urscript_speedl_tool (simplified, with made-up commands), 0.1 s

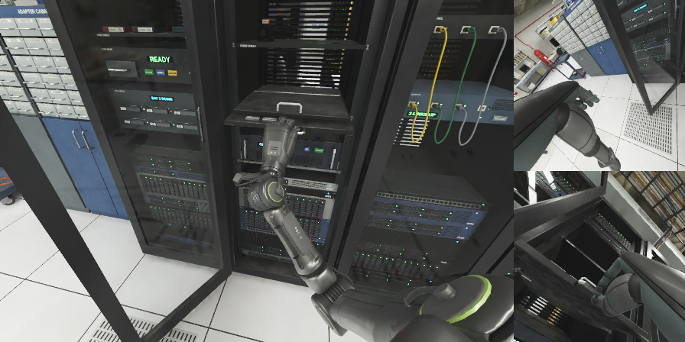R 74 282 687, 30 17 94, 1 -98 17, 4, tips 17 46 148, 19 67 150, 5 67 151, -15 69 146, -33 62 130. L -551 148 24, 0 100 0, 53 0 -85, 114, tips 18 13 147, 25 -124 148, 5 -124 149, -15 -125 145, -33 -123 122. Camera 1331, 0 53 85, 100 0 0

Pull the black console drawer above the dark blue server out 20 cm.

right: speedl(in_tool([-0.002, 0.000, 0.001, 0.00, 0.00, 0.00]), a=5)
right: rq_move(247)
right: set_thumb([-0.001, -0.021, 0.003])
right: set_index([-0.001, 0.018, 0.000])
right: set_middle([-0.002, 0.020, -0.008])
right: set_ring([0.001, 0.020, 0.000])
right: set_little([0.001, 0.029, 0.000])
left: speedl(in_tool([0.001, -0.001, 0.000, 0.00, 0.00, 0.00]), a=5)
left: rq_move(0)
left: set_thumb([0.000, 0.000, 0.000])
left: set_index([0.000, 0.000, 0.000])
left: set_middle([0.000, 0.000, 0.000])
left: set_ring([0.000, 0.000, 0.000])
left: set_little([0.000, 0.000, 0.000])
